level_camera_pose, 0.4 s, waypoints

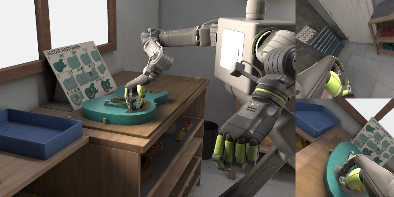R -47 417 1271, -3 100 1, -91 -3 40, 12, tips 15 33 124, 25 59 126, 7 61 125, -11 43 56, -22 42 51. L 170 310 564, 0 100 0, 81 0 58, 11, tips 17 -28 106, 17 -65 108, 7 -44 74, -10 -40 66, -21 -39 59. Base. Camera 496, 0 29 96, 100 -1 0
R488604568497600501409497540012t500500500i500500500m500500500r500500500l500500500 L543578391500600500581500558011t500500500i500500500m500500500r500500500l500500500 B500500500

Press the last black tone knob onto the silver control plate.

R488602568497600500408497540022t500494499i500506499m500506499 Ll499500500
